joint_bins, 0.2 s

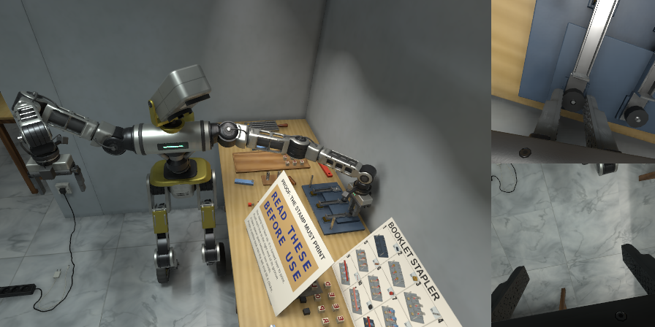R joints 3 124 20 112 130 -96 29, 317 -340 324, 0 0 -100, 0 100 0, 110. L joints 55 77 -50 32 82 -87 48, 301 736 56, 0 0 -100, -99 -10 0, 25. Torso joints 366. Base. Camera 1097 106 1009, -77 14 -63, 16 99 4

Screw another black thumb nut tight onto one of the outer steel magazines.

128 128 128 128 128 128 128 255 127 127 130 127 126 128 51 43 128 128 128 128
